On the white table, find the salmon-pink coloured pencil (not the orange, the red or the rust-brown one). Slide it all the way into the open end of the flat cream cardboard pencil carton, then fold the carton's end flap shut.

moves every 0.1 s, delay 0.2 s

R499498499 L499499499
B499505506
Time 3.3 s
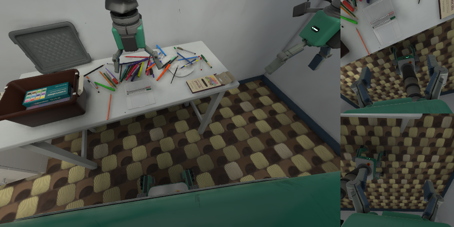C557 R588557327500600500599500513116e549451271 L476566339500600500599500513116e442463278

B495517521
B490532538
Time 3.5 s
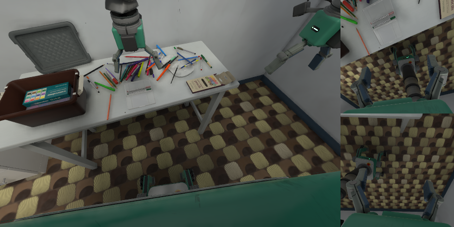C557 R588557327500600500599500513116e549451271 L476566339500600500599500513116e442463278

B486543550
B484547554
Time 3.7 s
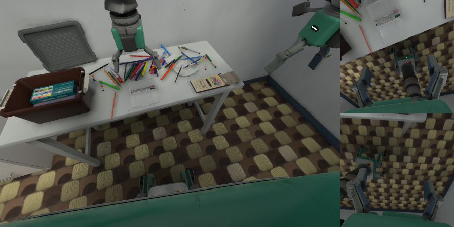C557 R587557327499600500599501513116e546451270 L475566339499600499599501513116e439463277

B486542551
B490530538
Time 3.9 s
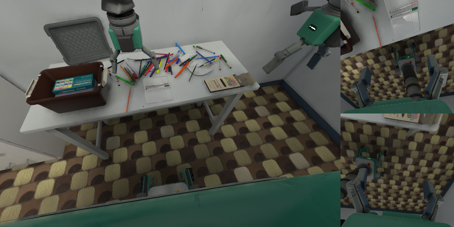C557 R585557326499600500599501514116e547451269 L473566338499600500599501514116e441463279

B495514520
hold
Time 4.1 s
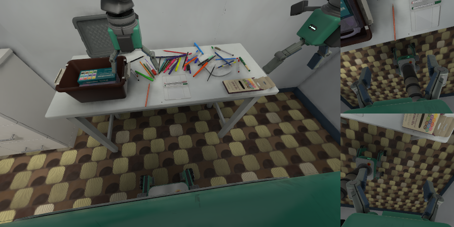C557 R587555326501600500599499513116e551451270 L475566339501600500599499514116e445462280

hold
hold
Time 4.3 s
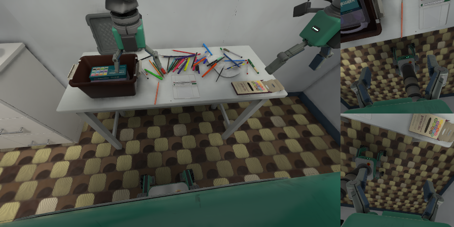C557 R590555327502600500599498513116e554451272 L478566339502600500599498513116e447463279

hold
hold
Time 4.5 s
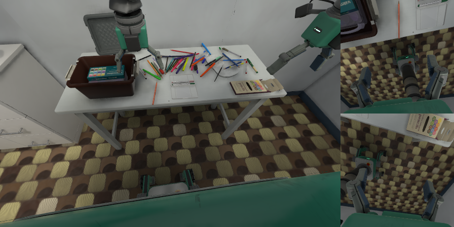C557 R590556327500600500599500513116e553451273 L479566339500600500599500513116e446463278

hold
hold
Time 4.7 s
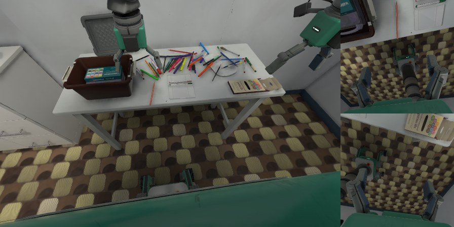C557 R588557327499600500599501513116e548451271 L476566339499600500599501513116e441463278

hold
hold
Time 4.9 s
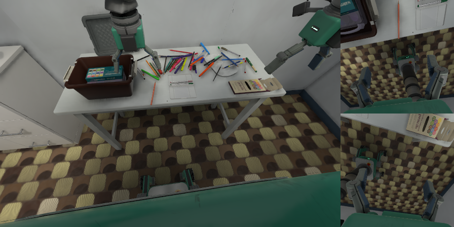C557 R588557327500600500599500513116e548451271 L476566339500600500599500513116e441463278

R489504501500501500495 L493498498 B500500500
R475509504500501500487e498501501 L483499497
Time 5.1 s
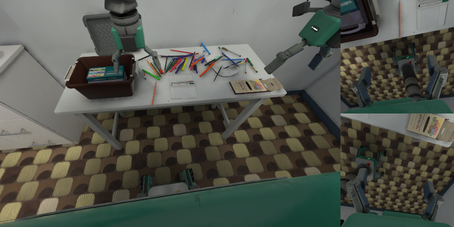C557 R588556327500600500599500513116e549451271 L476566339500600500599500513116e442463278

R462512505500502500500e505499501 L472499496
R455514507500502500479e506499503 L466498494
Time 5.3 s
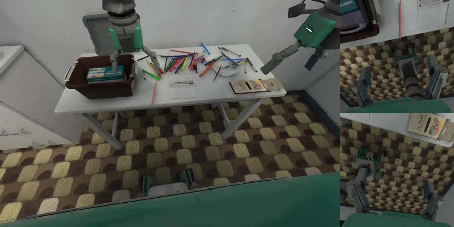C557 R584558327500600500599500513116e547451271 L474566339500600500599500513116e440463278

R453516507501502500500e504502507 L464498494
R453516508501503500492e503503511 L463499494
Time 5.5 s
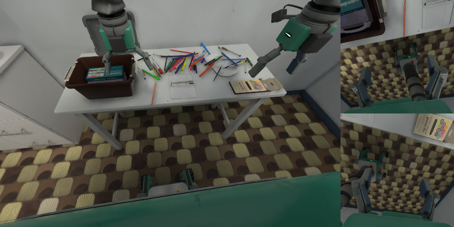C557 R576561329500600499599500511098e548451271 L467566338500600500599500513116e437462277

R453516508e503505514 L462499494
R453516508500502501491e501508517 L462499494
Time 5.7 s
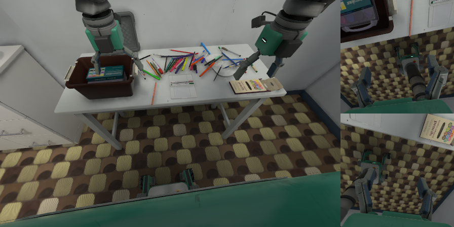C557 R566565331501600500600499509090e548451272 L460566337500600500599500513116e432460275

R453516507500503501500e499510519 L462498494
R453517508501503501491e497511520 L462498494
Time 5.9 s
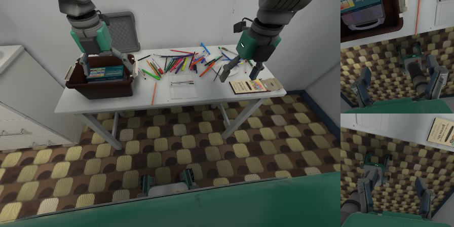C557 R555569333501600500600499508083e549452274 L451566336500600500599500513116e427459274

R454517508501503501500e495514522 L463499494
R454516508500502501492e493516522 L464499494
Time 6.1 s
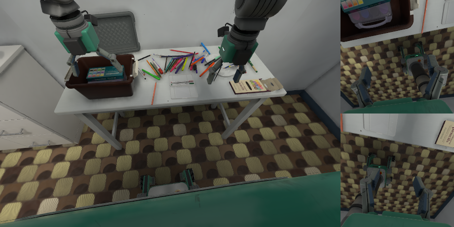C557 R545573334501600499600499505074e548454278 L443566335500600500599500513116e422459272

R454516508500502501500e492518523 L466498494
R455517507501503500491e491519523 L469498495
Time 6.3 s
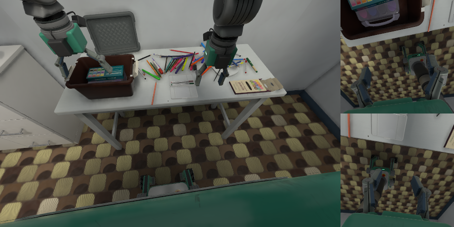C557 R535577336500600500600500503066e547457282 L435566333500600500599500513116e416458270

R455517507501503500500e490521523 L476498496
R458515507500502501500e491522522 L483499497
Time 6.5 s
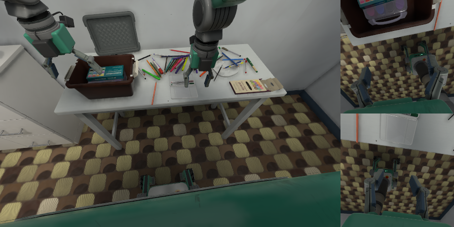C557 R524581338500600499600500502058e545461286 L428566332500600500599500513116e412458268

R475509504500501501500e503515520 L492499498
Re517507518
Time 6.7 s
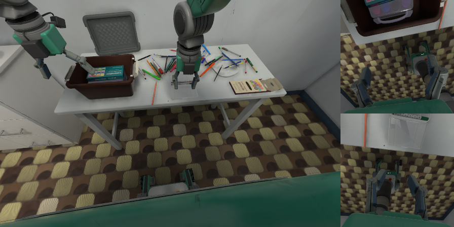C557 R514585340501600500600499500053e542465291 L423566332500600500599500513116e408458267

R503498500e524504516
Re524506516
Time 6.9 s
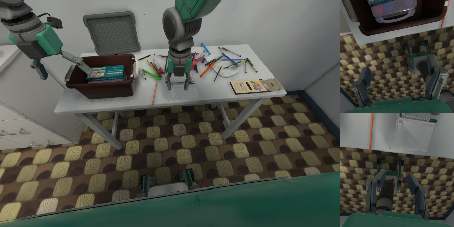C557 R510587341501600499600499499053e542469295 L421566331500600500599500513116e407458266

Re523507517
Re523508517
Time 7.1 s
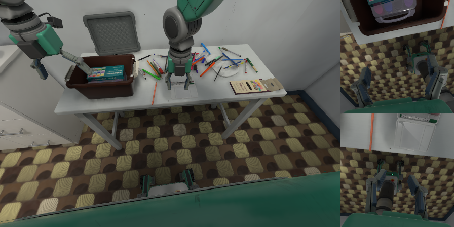C557 R510587341500600500600500499053e547469298 L421566331500600500599500513116e407458266

R492502501500501500492e512513517
R473510504500502500500e491522517
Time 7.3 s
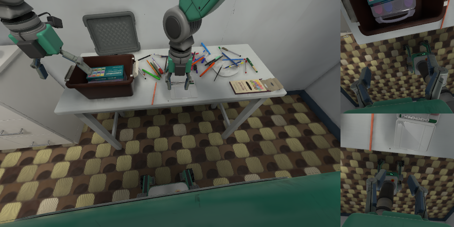C557 R510587341500600500600500499053e552470301 L421566331500600500599500513116e407458266

R458516507500502500483e473529514 L500498499
R454518508500502500500e465531510
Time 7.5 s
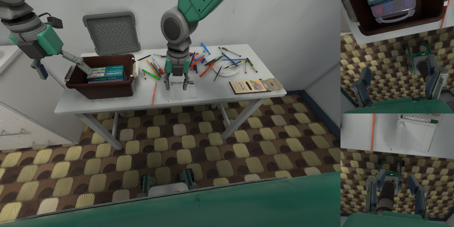C557 R507588342500600500600500498053e555472304 L421566331500600500599500513116e407458266

R458521506501502500487e466532508
R466528505501502501500
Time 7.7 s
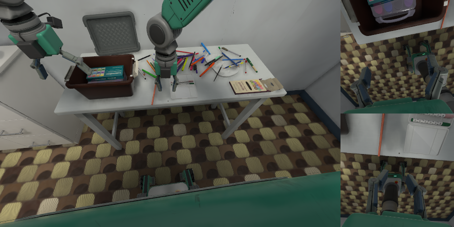C557 R497592343500600499600499497037e550478307 L421566331500600500599500513116e407458266

R475532503
R485528502e488531511
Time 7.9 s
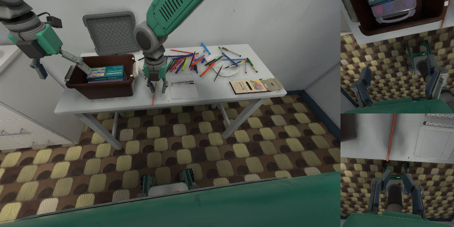C557 R488598345501600500600499495031e542485309 L421566331500600500599500513116e407458266

R493518501e497523511
R499507500
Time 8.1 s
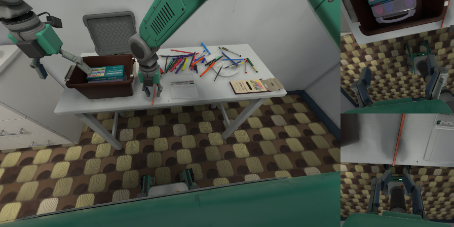C557 R483605346500600500600500494031e537492310 L421566331500600500599500513116e407458266

hold
hold
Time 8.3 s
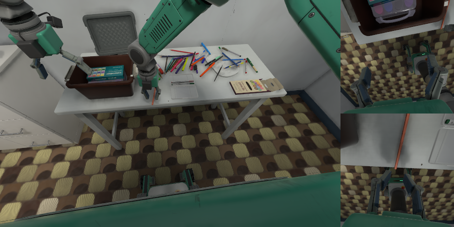C557 R482609346500600500600500494031e536497313 L421566331500600500599500513116e408458266

hold
hold
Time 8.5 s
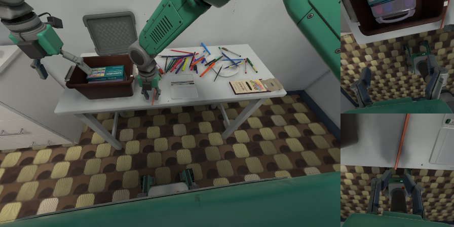C557 R482609346500600500600500494031e536497313 L421566331500600500599500513116e407458266

hold
R502498499 L502497498
R502497499
hold
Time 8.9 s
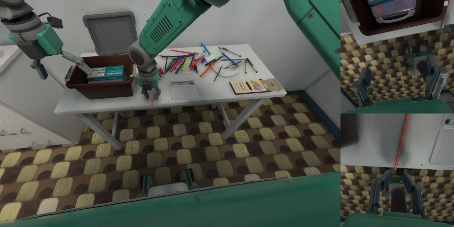C557 R482609346500600500600500494031e536497313 L421566331500600500599500513116e407458266

L501498499
hold
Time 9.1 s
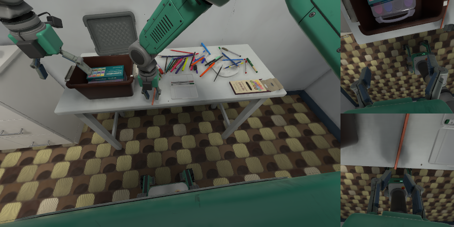C557 R482608346500600500600500494031e536497313 L422566331500600500599500513116e408458266

R501499499500500500494
R499508501e500514506
R498518505500500500490e501526511
R498522506e500527510
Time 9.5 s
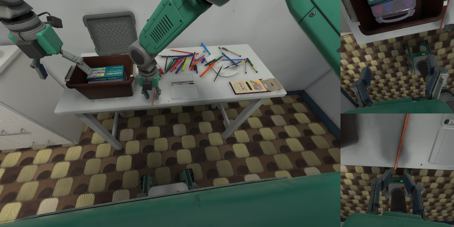C557 R482609346500600500600500494031e536497313 L422566331500600500599500513116e407458266

R498520505500501500495e497524507
R499517502
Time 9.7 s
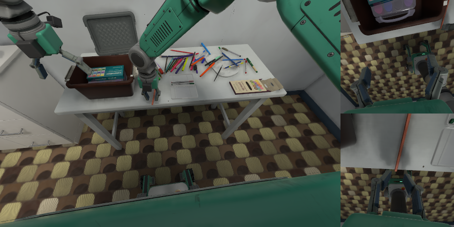C557 R481612347500600500600500494024e537501315 L421565331500600500599500513116e407458266

R501514500
R501508499
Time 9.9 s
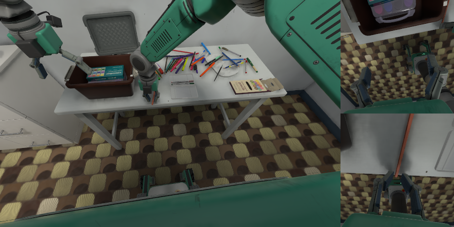C557 R481617348500600500600500494019e536506316 L422566331500600500599500513116e407458266

hold
hold
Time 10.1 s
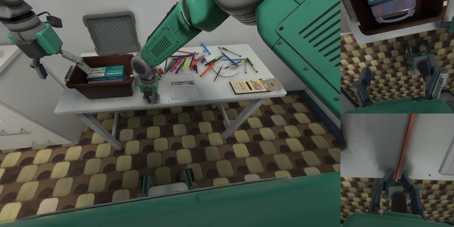C557 R481621349500600500600500493019e535509317 L422566331500600500599500513116e408458266

hold
R501501499500499500490
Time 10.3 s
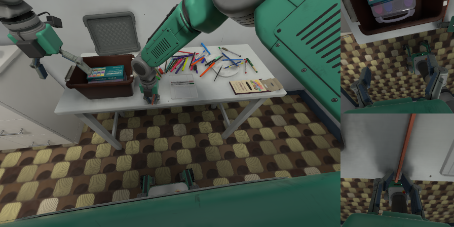C557 R481621349500600500600500493019e535510317 L422566331500600500599500513116e407458266

R501501499500499500490
R501501499500500500490
hold
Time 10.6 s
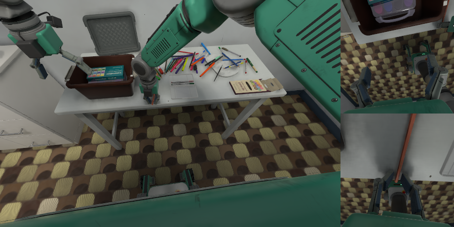C557 R481621349500600500600500494019e535510317 L422566331500600500599500513116e407458266

R502500498500500500496
hold
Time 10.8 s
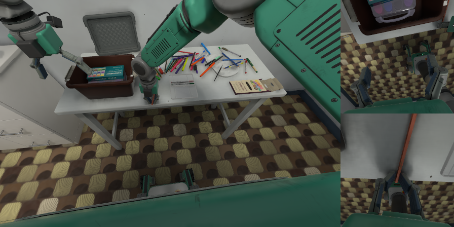C557 R480621349500600500600500494010e535510317 L422566331500600500599500513116e408458266

hold
hold
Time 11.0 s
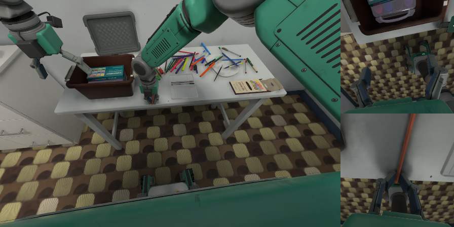C557 R480622349500600500600500494008e535510317 L422566331500600500599500513116e408458266

R501500499500500500497
hold
hold
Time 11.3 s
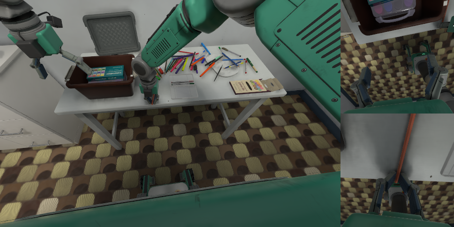C557 R481622349500600500600500494007e535509317 L422566331500600500599500513116e408458266

R502489499
R502476499
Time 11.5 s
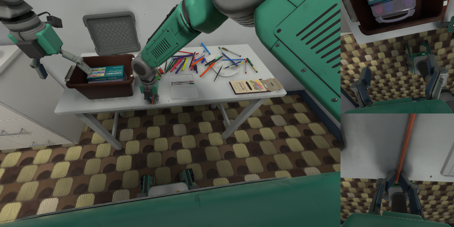C557 R480622349500600500600500494007e535510317 L422566331500600500599500513116e408458266

R506465501
R510462502
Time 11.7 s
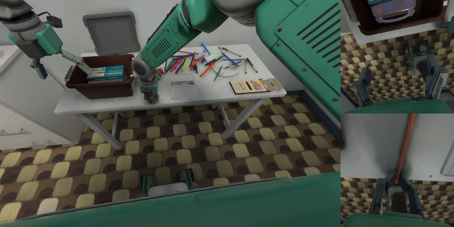C557 R481620349500600500600500494007e535508317 L422566331500600500599500513116e408458266

R511467504
R509476503
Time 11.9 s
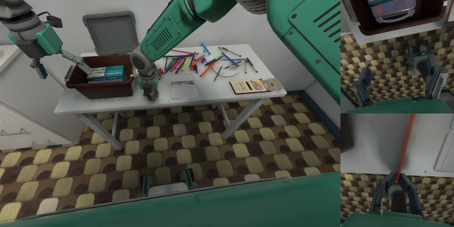C557 R482613349500600500600500494007e537503316 L422566331500600500599500513116e408458266

R506487501
hold
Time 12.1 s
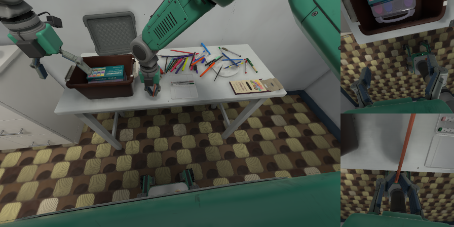C557 R484606350500600500600500494007e540497315 L422566331500600500599500513116e408458266

hold
hold
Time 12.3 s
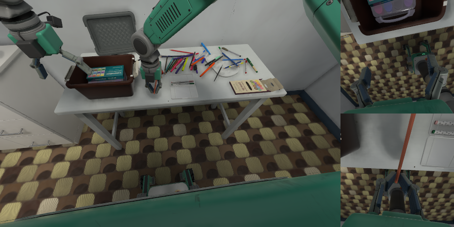C557 R485603350500600500600500494007e542495315 L422566331500600500599500513116e407458266

hold
R501498499
B501494498
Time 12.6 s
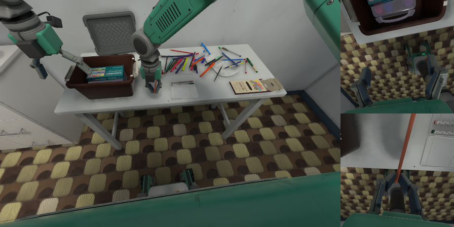C557 R485603350500600500600500494007e542495315 L422566331500600500599500513116e407458266

B501482493
R504499500 B502469489
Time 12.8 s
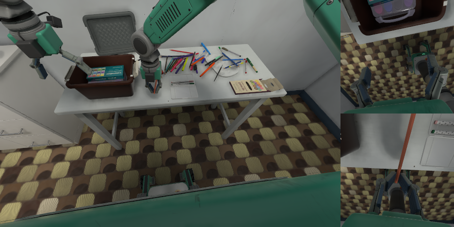C557 R485603350500600500600500494007e542495315 L422566331500600500599500513116e407458266

B503458485
B504449481
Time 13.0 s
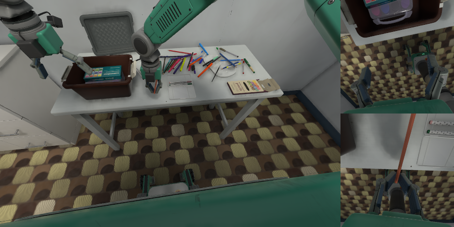C557 R487603351501600500600499494007e543495315 L423566331501600500599499513116e409458266

B504442478
B504439476
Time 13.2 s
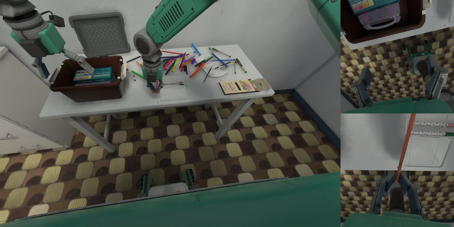C557 R488603351500600500600500494007e543495315 L424566331501600500599500513116e409458265

B504438476
B504440476
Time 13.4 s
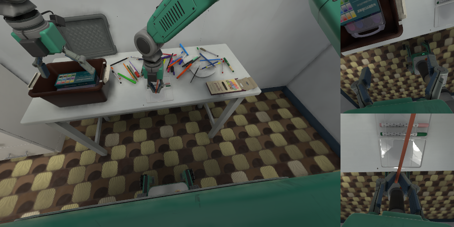C557 R488603351500600500600500494007e546495315 L424566331500600500599500513116e411458266

B504443478
B504449480
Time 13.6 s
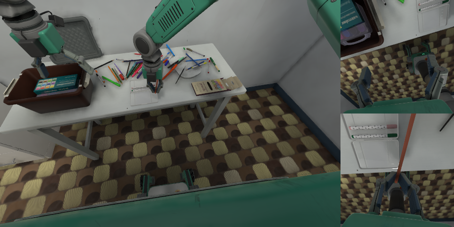C557 R486603351500600500600500494007e539495314 L423565331500600500599500513116e405458264

B503456483
B503466486
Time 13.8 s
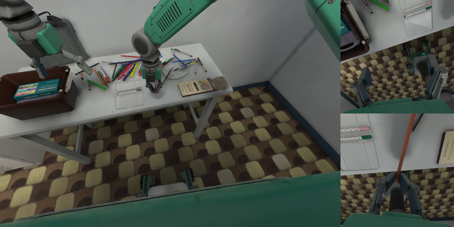C557 R485603350500600500600500494007e538495314 L421565331500600500599500514116e404458264

B502478491
B501490496
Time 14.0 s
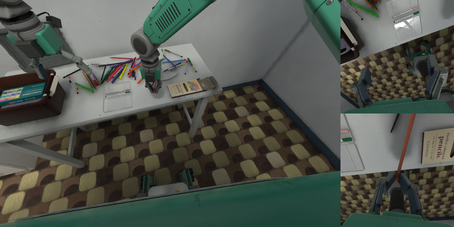C557 R484603350499600500600501494007e537495314 L421565331499600500599501514116e403458264

hold
hold
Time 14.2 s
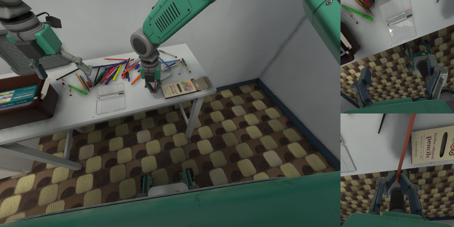C557 R483603350499600500600501494007e538495314 L420565331499600500599501513116e403458265

R498498499500500499500
hold
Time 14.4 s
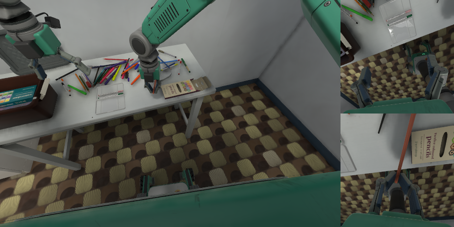C557 R483603350500600500600500494007e539496314 L420566331500600500599500514116e405458265

hold
hold
